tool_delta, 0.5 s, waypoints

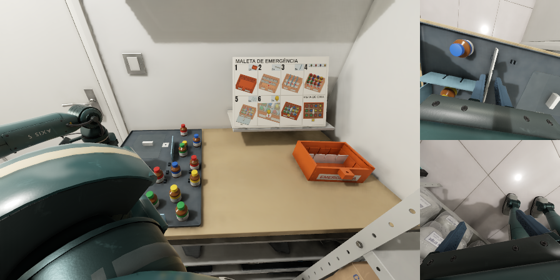R 114 839 -396, 0 100 0, -89 0 46, 110. L -352 407 395, 0 100 0, -4 0 100, 21. Base. Head 46 35. Camera 1317, 0 58 81, 100 0 0

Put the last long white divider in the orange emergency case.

R500500500 L500501525500500500500 B500500500 E499500
